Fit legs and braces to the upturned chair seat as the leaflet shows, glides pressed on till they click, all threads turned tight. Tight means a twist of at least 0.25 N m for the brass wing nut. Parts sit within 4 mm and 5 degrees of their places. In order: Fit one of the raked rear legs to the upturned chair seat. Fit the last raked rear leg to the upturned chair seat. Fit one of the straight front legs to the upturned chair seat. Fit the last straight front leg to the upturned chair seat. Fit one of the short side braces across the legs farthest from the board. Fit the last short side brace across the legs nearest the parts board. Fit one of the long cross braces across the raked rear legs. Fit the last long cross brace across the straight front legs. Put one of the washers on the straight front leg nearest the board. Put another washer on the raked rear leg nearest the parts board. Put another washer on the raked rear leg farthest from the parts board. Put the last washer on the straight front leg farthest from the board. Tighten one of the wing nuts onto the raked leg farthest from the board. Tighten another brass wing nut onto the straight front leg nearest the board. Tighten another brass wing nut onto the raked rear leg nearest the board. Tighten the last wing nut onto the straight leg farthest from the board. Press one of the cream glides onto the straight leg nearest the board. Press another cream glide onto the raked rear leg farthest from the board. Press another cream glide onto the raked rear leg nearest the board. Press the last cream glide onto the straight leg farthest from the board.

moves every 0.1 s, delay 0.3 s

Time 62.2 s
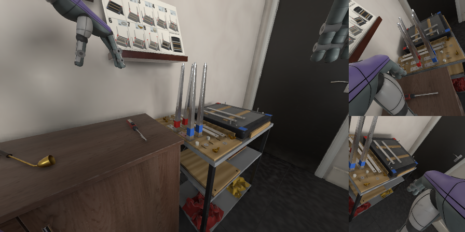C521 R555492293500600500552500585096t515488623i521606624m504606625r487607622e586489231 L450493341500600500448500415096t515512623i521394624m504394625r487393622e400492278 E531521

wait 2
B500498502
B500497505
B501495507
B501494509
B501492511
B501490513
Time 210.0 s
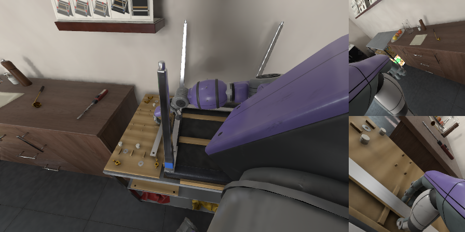C545 R485623363505598517402501518032t515523624i524570625m507570626r490540566e573550329 L371485207500600500576500435096t515512623i521394624m504394625r487393622e429481148 E450545

Rt500504500i500495500m500494499
hold
Rt500504500i500495500m500494500
Rt500504500i500495500m499500500
Rt500503499i500498499m500498499
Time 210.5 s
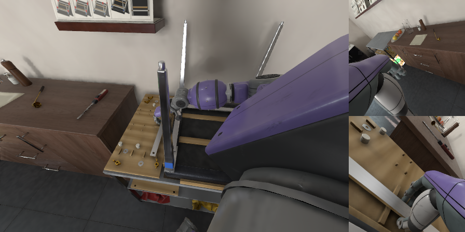C545 R485624363505598517402501518027t515525624i524567625m507567625r490540566e573550329 L371485207500600500576500435096t515512623i521394624m504394625r487393622e429481148 E450545

Rt501512497i499494498m500494497r500501498
Rt502520494i498490497m500490496r500500497
Rt502523493i498489497m499489496r500500497
Ri498488496m499489496r500500497
Rt502523492i499488496m499488496r500500497
Rr500500497
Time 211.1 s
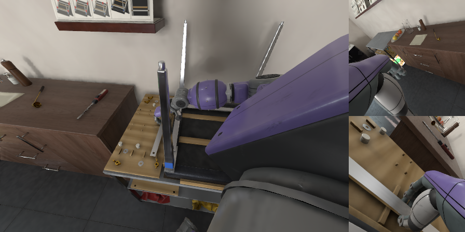C545 R485624363505598517402502518021t515528624i524564625m507565625r490541564e573550329 L371485207500600500576500435096t515512623i521394624m504394625r487393622e429481148 E450545

Rr500500497
hold
R500496500r500501497
R500488500
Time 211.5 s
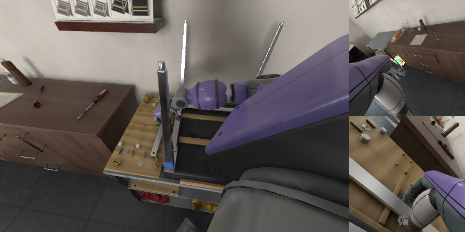C545 R485624363505598517402501518020t515529624i524564625m506564625r490540560e573550329 L371485207500600500576500435096t515512623i521394624m504394625r487393622e429481148 E450545

R499476500
R499466499500499500500r500501499
R500458497500496500500
R499455494500492501500
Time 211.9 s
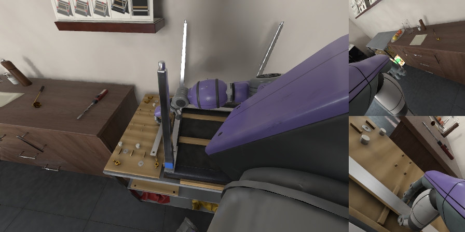C545 R485622363505598517402502518020t515529624i524564625m506564625r490541557e573549329 L371485207500600500576500435096t515512623i521394624m504394625r487393622e429481148 E450545

R499461491499487502500
R499471489499481503500
R499482489499477503500
R501491490498476503500
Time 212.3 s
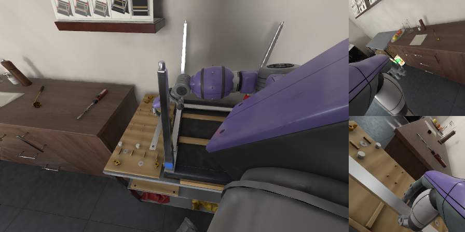C545 R485606362503598518401501512020t515529624i524564625m506564625r490542556e576542329 L371485207500600500576500435096t515512623i521394624m504394625r487393622e429481148 E450545

R503497490498474503500
R506500489498473503500
R510502487498472503500
R515502484498471502500
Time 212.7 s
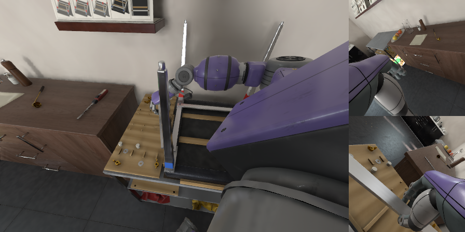C545 R485597357494599516402497482020t515529624i524564625m506564625r490542556e578538329 L371485207500600500576500435096t515512623i521394624m504394625r487393622e429481148 E450545

R520501482499470501500
R526501479499470500500
R533501475500471499500
R540499470502472498500
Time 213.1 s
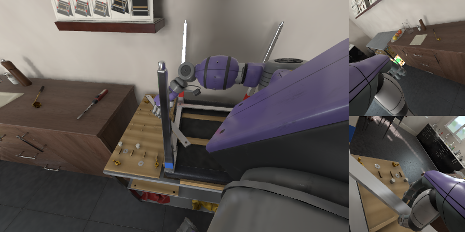C545 R488598351485598509417492445020t515529624i524564625m506564625r490542556e577539329 L371485207500600500576500435096t515512623i521394624m504394625r487393622e429481148 E450545

R547498466503473498500
R553497463503475499500e519452484
R556497461503479499500e521449477
R558497460503482499500e518448473
